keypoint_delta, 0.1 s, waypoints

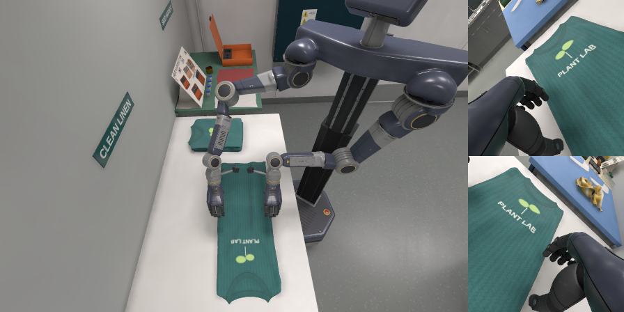R -107 931 441, 1 100 -1, 8 -1 -100, 65, tips 15 7 124, 21 88 126, 4 87 126, -12 88 121, -27 88 109. L 112 932 436, 0 100 -1, 9 1 100, 65, tips 15 -7 124, 21 -87 125, 4 -87 125, -13 -88 122, -27 -86 110. Base. Camera 1030, -4 78 62, 100 5 0

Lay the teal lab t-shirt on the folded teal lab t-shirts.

R502531494498500506498501497t500500500i500500500m500499500r500500500l500499500 L497531496501499499502501508t500500500i500500500m500501500r500500500l499496498 B500499501
